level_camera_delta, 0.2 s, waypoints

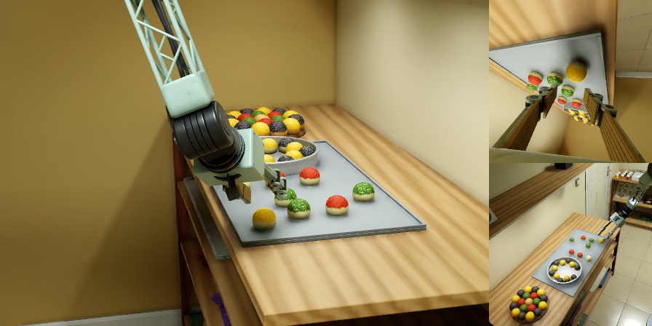R 24 540 1644, 31 59 75, -95 17 26, 64. Base. Camera 630, -1 28 96, 100 2 0

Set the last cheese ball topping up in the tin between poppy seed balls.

R500499502484490502500 B500500500
